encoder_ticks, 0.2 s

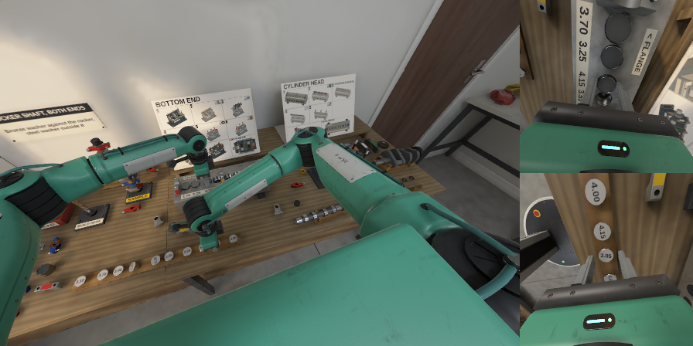R joints 75 10 -106 108 -111 78 15, 394 56 844, 0 1 -100, 100 -3 0, 45. L joints 81 18 -95 82 82 -81 -26, 627 32 914, 0 0 -100, 100 -3 0, 34. Torso joints 690. Base. Camera 130 -25 1478, 62 -22 -76, -33 -94 0
2896,2162,843,3282,784,2930,2213,45,2965,2255,968,2985,2979,1130,1747,34,690,0,0,2048

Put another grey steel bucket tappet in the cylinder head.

2896,2162,843,3282,784,2930,2213,45,2965,2256,968,2986,2980,1129,1747,45,690,0,0,2048
